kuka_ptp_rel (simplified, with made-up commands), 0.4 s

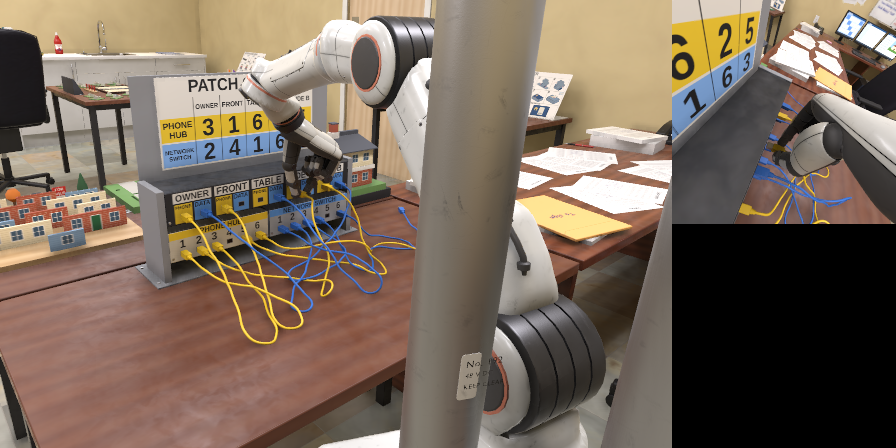R joints -14 35 69 -59 74 80, 811 61 159, 21 10 -97, 37 -93 -1, 1, tips 22 51 176, 23 82 178, 10 64 89, -14 62 79, -32 60 72. Torso joints 369. Base. Camera -304 305 508, 90 -26 -36, -27 -96 2

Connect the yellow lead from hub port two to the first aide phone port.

PTP_REL {A1 -0.01, A2 0.65, A3 -1.02, A4 0.00, A5 0.36, A6 -0.38}
GRIP(0.0)
SET_thumb({thumb_x -0.1, thumb_y -3.6, thumb_z 1.1})
SET_index({index_x -0.4, index_y 3.2, index_z 1.1})
